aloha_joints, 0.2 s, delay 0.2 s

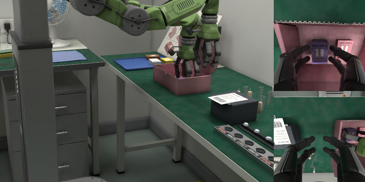R joints 2 -13 65 60 59 -147 -34, 497 -210 911, 0 0 -100, -2 100 0, 21, tips 19 -19 147, 18 18 146, -18 18 147, -18 -18 146. L joints -29 8 56 20 32 -102 -28, 510 -44 796, 0 0 -100, -2 100 0, 53, tips 19 35 146, 18 -35 147, -18 -35 146, -18 35 147. Torso joints 734. Base. Camera -285 -1436 1281, 36 88 -32, 93 -37 2
[-0.512, 0.140, 0.981, 0.356, 0.552, -1.778, -0.484, 0.42, 0.019, 0.035, 0.146, 0.018, -0.035, 0.147, -0.018, -0.035, 0.146, -0.018, 0.035, 0.147, 0.030, -0.223, 1.140, 1.040, 1.032, -2.557, -0.588, 0.17, 0.019, -0.019, 0.147, 0.018, 0.018, 0.146, -0.018, 0.018, 0.147, -0.018, -0.018, 0.146, 0.734, 0.000, 0.000, 0.000]

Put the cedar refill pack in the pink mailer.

[-0.511, 0.108, 1.033, 0.396, 0.590, -1.858, -0.448, 0.42, 0.019, 0.035, 0.146, 0.018, -0.035, 0.147, -0.018, -0.035, 0.146, -0.018, 0.035, 0.146, 0.030, -0.223, 1.131, 1.045, 1.026, -2.550, -0.594, 0.17, 0.019, -0.018, 0.147, 0.018, 0.019, 0.146, -0.018, 0.019, 0.147, -0.018, -0.019, 0.146, 0.736, 0.000, 0.000, 0.000]
